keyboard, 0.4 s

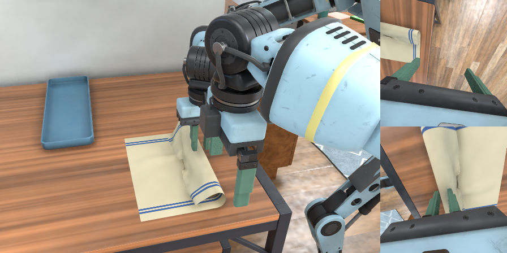R 40 515 707, -1 100 -1, -97 -1 -26, 20. L 68 361 428, 0 100 0, 24 0 -97, 110. Base. Camera 572, 2 55 84, 100 -3 0

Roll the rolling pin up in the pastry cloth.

R> a42 f1 s12
